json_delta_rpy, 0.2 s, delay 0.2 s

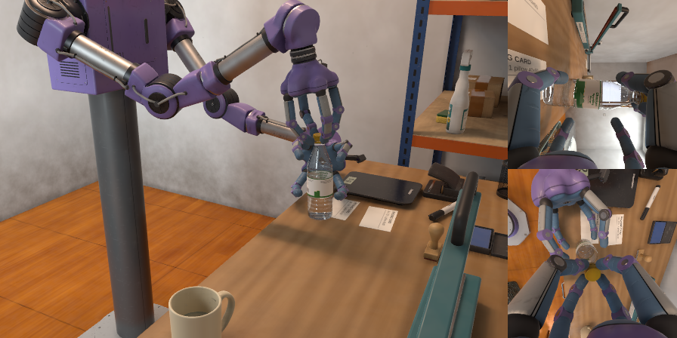R 757 -95 215, 23 5 -97, 70 -71 13, 26, tips 0 -22 179, 23 0 178, 1 24 178, -24 0 179. L 752 -62 99, 29 -96 -2, 68 19 71, 123, tips 0 71 179, 71 0 179, 0 -71 179, -71 0 179. Camera 1124 -1132 530, -44 83 -35, 88 47 0

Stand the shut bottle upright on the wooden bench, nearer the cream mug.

{"right": {"position": {"x": 4.6, "y": -16.2, "z": 9.1}, "rotation": {"roll": 0.0, "pitch": 0.0, "yaw": -1.2}, "grip": 0.06}, "left": {"position": {"x": -7.5, "y": 23.0, "z": 15.2}}}
